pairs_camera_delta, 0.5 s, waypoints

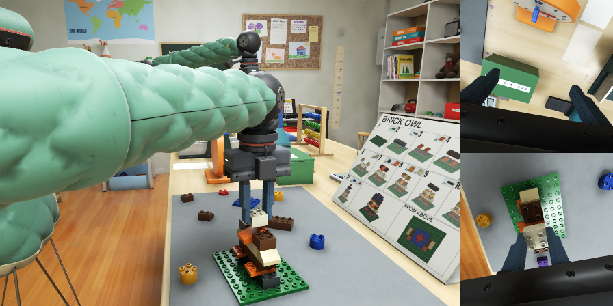R 49 111 567, 1 98 22, 94 -8 32, 30. L 71 -202 1188, 1 98 22, -26 -21 94, 110. Camera 358, -1 -98 -22

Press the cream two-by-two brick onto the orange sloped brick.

R: position x=+1 y=+13 z=+3 grip=-30
